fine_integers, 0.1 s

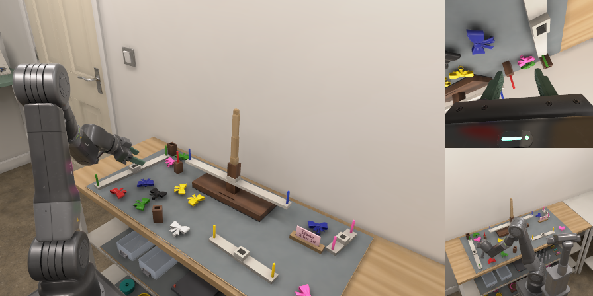R 511 255 115, 74 -8 -67, 32 92 24, 56. Base. Camera -161 -703 773, 69 55 -48, 63 -78 2
51120,25550,11536,4974,22478,1130,5613,0,0,0

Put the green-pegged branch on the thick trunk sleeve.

50255,29622,8847,2387,22453,160,5613,4,24,0
